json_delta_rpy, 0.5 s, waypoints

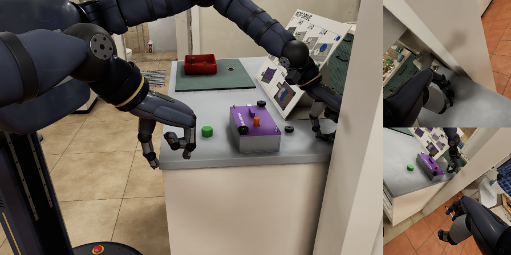R 451 -107 1006, 0 0 -100, 69 72 0, 27, tips 15 17 124, 15 75 125, 6 43 74, -10 41 66, -21 39 59. L 715 265 897, 0 0 -100, -99 10 0, 15, tips 15 -30 124, 24 -61 125, 6 -59 125, -10 -43 56, -22 -42 51. Base. Camera 656 -509 1286, -34 83 -45, 93 36 -4

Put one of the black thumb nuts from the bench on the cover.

{"right": {"position": {"x": 0.1, "y": 0.2, "z": 0.0}, "thumb": {"thumb_x": 0.8, "thumb_y": -0.5, "thumb_z": 0.0}, "index": {"index_x": 0.0, "index_y": -0.2, "index_z": 0.0}, "middle": {"middle_x": 0.0, "middle_y": 0.3, "middle_z": -0.2}, "little": {"little_x": 0.6, "little_y": -0.6, "little_z": -1.5}}, "left": {"position": {"x": -9.6, "y": 0.8, "z": 61.7}, "rotation": {"roll": 0.0, "pitch": 0.0, "yaw": 9.9}, "grip": 0.01, "thumb": {"thumb_x": 1.9, "thumb_y": -15.6, "thumb_z": -4.9}, "index": {"index_x": -1.6, "index_y": 7.8, "index_z": -2.7}, "middle": {"middle_x": 0.2, "middle_y": 6.9, "middle_z": -3.0}, "ring": {"ring_x": 0.0, "ring_y": 0.3, "ring_z": -0.1}, "little": {"little_x": 0.4, "little_y": 0.0, "little_z": 0.1}}, "base": {"forward": 0.0, "left": -0.1, "turn_left": 0.0}}
